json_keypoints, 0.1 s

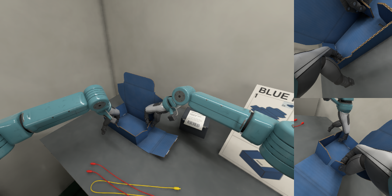R 627 48 846, -4 10 -99, 43 90 7, 0, tips 13 43 123, 19 55 125, 4 55 125. L 605 247 828, -13 29 -95, -95 23 20, 69, tips 15 -5 125, 21 -90 126, 4 -88 125. Base. Head 8 31. Camera 219 12 1244, 85 11 -52, 13 -99 0
{"right": {"points": [631.9, 35.9, 965.7, 622.3, 39.3, 845.7, 631.0, 57.3, 847.2], "thumb": [13.4, 43.1, 122.9], "index": [18.5, 54.6, 124.9], "middle": [3.8, 54.7, 124.6]}, "left": {"points": [620.3, 211.8, 941.9, 562.2, 256.8, 837.1, 647.3, 236.5, 819.3], "thumb": [15.0, -4.8, 124.7], "index": [20.9, -89.9, 125.8], "middle": [3.9, -88.3, 125.3]}, "base": [0.0, 0.0, 0.000], "head": [0.135, 0.547]}

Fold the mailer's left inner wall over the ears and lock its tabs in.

{"right": {"points": [632.9, 36.2, 961.6, 622.9, 39.1, 841.6, 631.6, 57.1, 843.0], "thumb": [19.6, 72.3, 107.5], "index": [19.1, 33.2, 114.8], "middle": [4.9, 44.0, 118.9]}, "left": {"points": [608.1, 212.5, 938.8, 549.5, 257.3, 834.2, 634.5, 237.4, 816.1], "thumb": [15.0, -4.9, 124.8], "index": [21.4, -88.4, 126.0], "middle": [3.8, -89.2, 125.3]}}
